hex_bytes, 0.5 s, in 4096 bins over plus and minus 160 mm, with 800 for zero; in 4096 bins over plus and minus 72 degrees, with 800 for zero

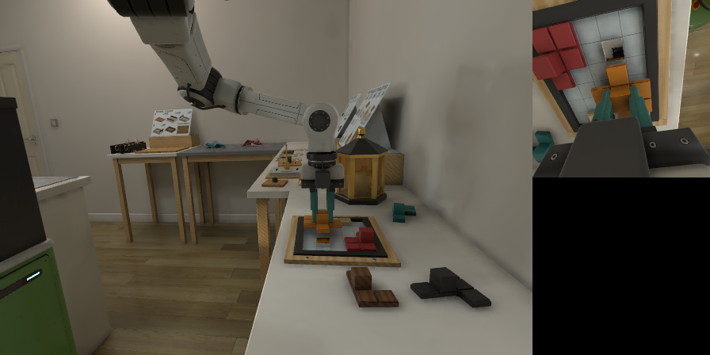R 122 245 650, 0 100 0, -99 0 15, 26. Base. Camera 296, -1 22 98, 100 5 0

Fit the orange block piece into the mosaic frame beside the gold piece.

80380C8A8800800800FFA800800800
